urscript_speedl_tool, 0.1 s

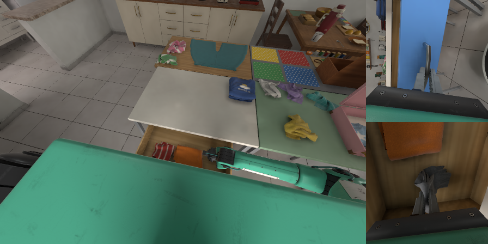R 212 764 208, 5 97 22, 4 -23 97, 9. L -32 786 87, 32 47 83, -15 89 -44, 12. Base. Head 12 58. Camera 1505, 0 85 53, 100 0 0

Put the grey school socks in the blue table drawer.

speedl(in_tool([0.004, -0.047, 0.028, 0.09, -0.02, 0.00]), a=5) # right
rq_move(244) # right
speedl(in_tool([0.000, 0.000, 0.000, 0.00, 0.00, 0.00]), a=5) # left
rq_move(255) # left
set_base([0.000, 0.000, 0.00])
set_head([0.00, 0.00])
